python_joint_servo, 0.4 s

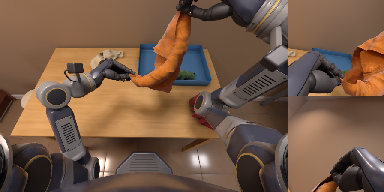R joints 10 52 11 127 67 -95 -5, 416 -91 1370, 52 64 -57, 35 44 82, 0, tips 13 49 120, 19 54 125, 4 54 125, -13 49 122, -27 51 109. L joints 6 6 0 135 49 -84 37, 393 49 1161, 7 -87 -49, -100 -3 -8, 0, tips 16 -47 123, 25 -52 126, 3 -46 124, -12 -46 122, -28 -49 110. Torso joints 678. Base. Head 0 60. Camera 99 0 1522, 50 0 -87, 0 -100 0
right.servo_j([0.172, 0.905, 0.183, 2.216, 1.177, -1.651, -0.085])
right.gripper.move(0.000)
right.move_thumb(0.013, 0.049, 0.120)
right.move_index(0.019, 0.054, 0.125)
right.move_middle(0.004, 0.054, 0.125)
right.move_ring(-0.013, 0.049, 0.122)
right.move_little(-0.027, 0.051, 0.109)
left.servo_j([0.112, 0.101, 0.008, 2.348, 0.850, -1.472, 0.641])
left.gripper.move(0.000)
left.move_thumb(0.016, -0.047, 0.123)
left.move_index(0.025, -0.052, 0.126)
left.move_middle(0.003, -0.046, 0.124)
left.move_ring(-0.012, -0.046, 0.122)
left.move_little(-0.028, -0.049, 0.110)
torso.move(0.678)
base.move(0.000, 0.000, 0.000)
head.move(0.000, 1.045)

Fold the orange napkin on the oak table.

right.servo_j([0.207, 0.815, 0.201, 2.234, 1.216, -1.678, -0.155])
right.move_thumb(0.018, 0.065, 0.112)
right.move_index(0.019, 0.039, 0.119)
right.move_middle(0.004, 0.049, 0.122)
left.servo_j([0.211, 0.453, 0.050, 2.279, 0.993, -1.762, 0.530])
left.move_thumb(0.018, -0.072, 0.110)
left.move_index(0.019, -0.034, 0.119)
left.move_middle(0.005, -0.039, 0.121)
left.move_ring(-0.012, -0.047, 0.122)
